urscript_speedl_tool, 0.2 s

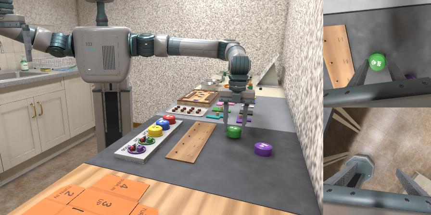R -600 71 975, 0 100 0, -100 0 0, 128. L 293 353 909, 0 100 0, 94 0 -34, 56. Base. Camera 387, 0 27 96, 100 0 0

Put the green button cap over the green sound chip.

speedl(in_tool([0.000, 0.000, 0.000, 0.00, 0.00, 0.00]), a=5) # right
rq_move(0) # right
speedl(in_tool([-0.063, -0.090, -0.076, 0.01, -0.01, 1.12]), a=5) # left
rq_move(163) # left
set_base([0.000, 0.000, 0.00])
